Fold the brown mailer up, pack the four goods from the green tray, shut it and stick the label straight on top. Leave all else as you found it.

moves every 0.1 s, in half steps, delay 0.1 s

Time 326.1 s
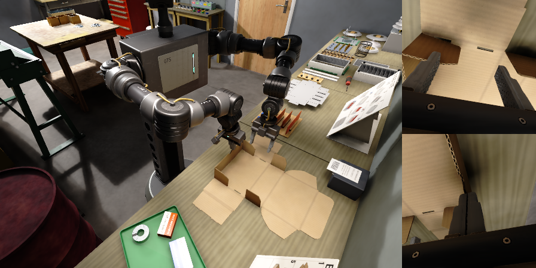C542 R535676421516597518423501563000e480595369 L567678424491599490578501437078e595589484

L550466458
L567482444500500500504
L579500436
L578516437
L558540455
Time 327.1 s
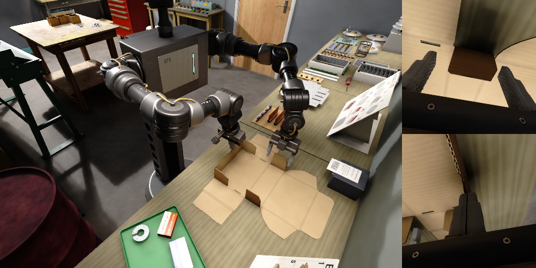C542 R535676421516597518423501563000e480595369 L585686408491599490577500437083e588596472

L487478513
L482464516
L472456524
L463458529
L453466539
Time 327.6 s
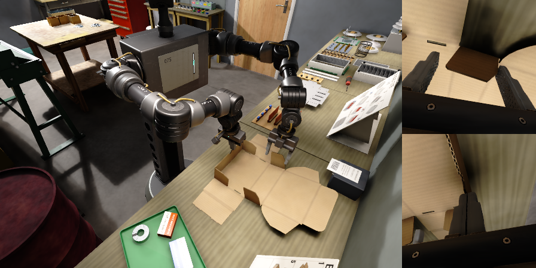C542 R535676421516597518423501563000e480595369 L582680411493599488578498437080e592590478

L449474543
L446486546
L447498545
L450506542e507496514
L455514538e505502509
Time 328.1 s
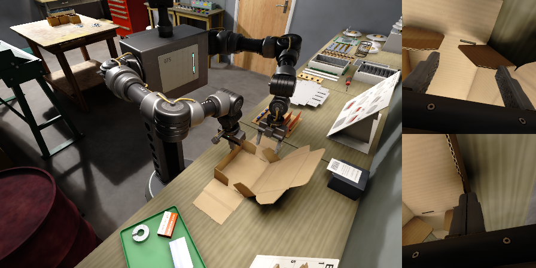C542 R535676421516597518423501563000e480595369 L570675420493599488577498437079e595588483

L462518533
L468520526503500503495
L482520516
L492520506502500501477
L498520499
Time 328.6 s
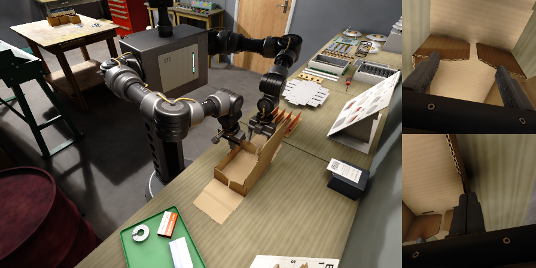C542 R535676421516597518423501563001e480595369 L563678427492599489577499437068e596589484

R499518502 L504518495
R494492501500498503500 L507518495
R488466493500490503500
R471462450496470502500 L507518495
R455478401494450501500e438458456
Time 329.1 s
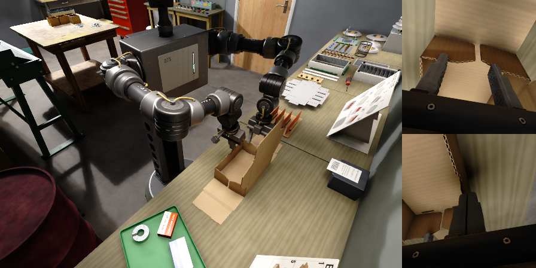C542 R534673420515597518420502560000e478591368 L562678427490599490577501436057e596589484

R443502365492436501500
R442510356490432500500
R442512356487430500500
R441512361487430500500
R440512359487430500500
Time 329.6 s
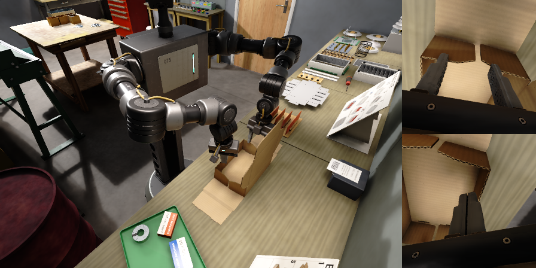C542 R521672390507599515401505513000e461585357 L562678427490599490577501436057e596590484

R441512358487432500500e447476480
R442512356487432500500e452474483
R446514362487430500500e459480487
R453530381487428500500e468496489
R461550403487426500500e481510492
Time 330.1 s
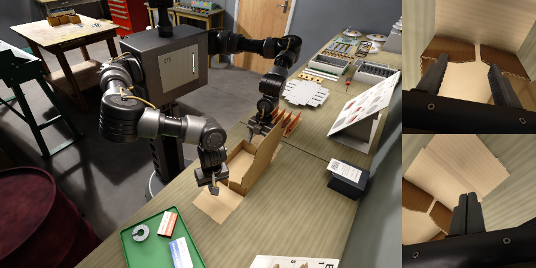C542 R505676356501600507412504453000e449581353 L562678427490599490577501436057e596590484

R473568436487430500500e500520497
R486570463488440498500
R496550486493462499500
R499524494
hold
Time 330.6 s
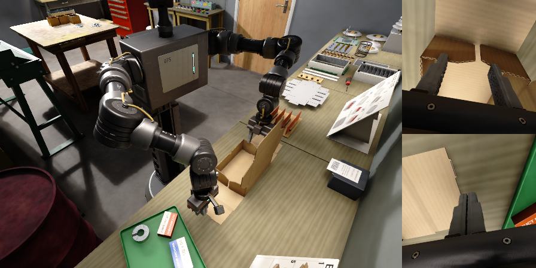C542 R501687347500600500437500423000e449585352 L562678427490599490577501436057e596590484

hold
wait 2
R504504498
R507506495
hold
hold
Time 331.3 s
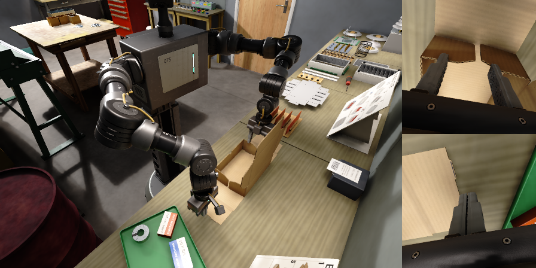C542 R502688347500600500437500423000e450586352 L562678427490599490577501436057e596590484

hold
R503524500
R503542503
R505552504
R507540504500502500500
R511526509
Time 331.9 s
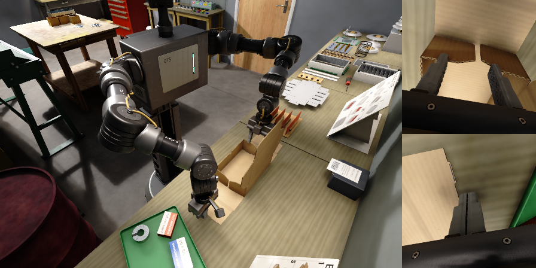C542 R502694348500600500437500423000e451591353 L562678427490599490577501436057e596590484

R515512513
R515508513
hold
hold
hold
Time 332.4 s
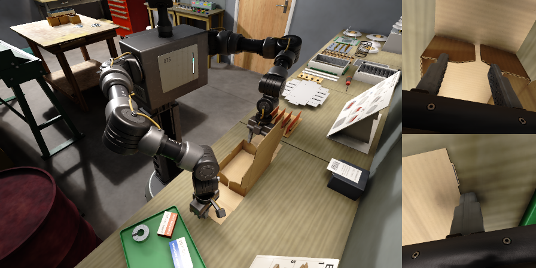C542 R502695349500600499436499423000e453591353 L562678427491599490577501436057e596590484

R512506507
R512502507
R512498507
R514492509
R512482510
R512474510
R515464513
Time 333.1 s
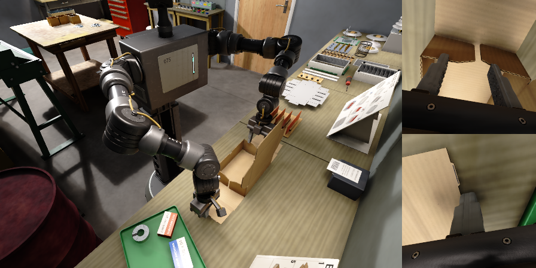C542 R503693349499600499436498423000e453589353 L563678427491599490577501436056e596589484

R519458515
R525454523
R531454531
R538460542
R545468550
